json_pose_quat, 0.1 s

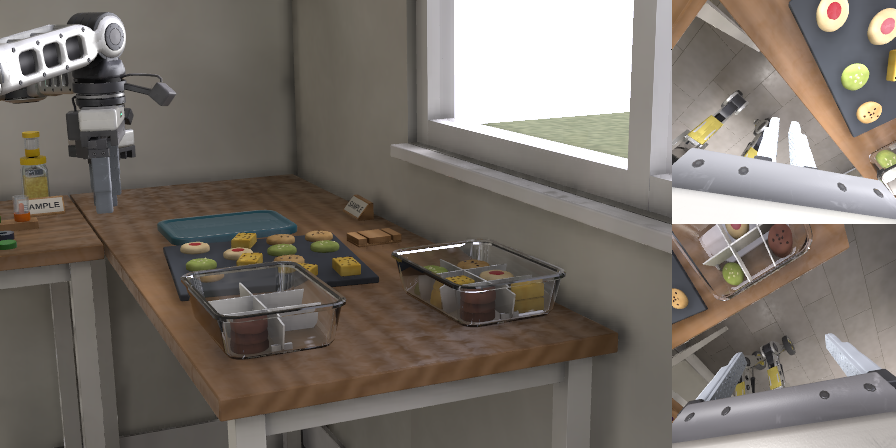R 360 -355 1000, 1 0 -100, -28 -96 0, 110. L 423 29 918, 0 0 -100, 57 -82 0, 15. Base. Camera 112 -1735 1268, 38 90 -22, 92 -39 -3
{"right": {"position": [0.360, -0.355, 1.000], "rotation": [0.000, -0.990, 0.143, -0.004], "gripper": 0.110}, "left": {"position": [0.423, 0.029, 0.918], "rotation": [0.000, 0.954, 0.300, 0.000], "gripper": 0.015}, "base": [0.000, 0.000, 0.000]}

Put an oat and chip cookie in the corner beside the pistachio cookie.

{"right": {"position": [0.361, -0.354, 1.000], "rotation": [0.000, -0.990, 0.143, -0.003]}, "left": {"position": [0.422, 0.030, 0.918], "rotation": [0.000, 0.954, 0.300, -0.001]}, "base": [0.042, 0.001, 0.102]}
